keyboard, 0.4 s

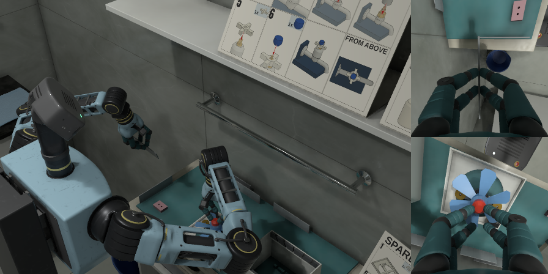R -17 1159 1141, 0 100 -1, -91 0 42, 14, tips 18 -16 131, 19 14 131, -19 14 131, -19 -14 131. L -272 1084 1420, 24 94 22, -69 33 -64, 0, tips 19 6 131, 19 -7 130, -19 -7 131, -19 7 131. Camera 1264, -3 60 80, 100 5 0

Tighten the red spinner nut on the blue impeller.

R> a10 r6 w2 q29 x9 thumb 0 1 0
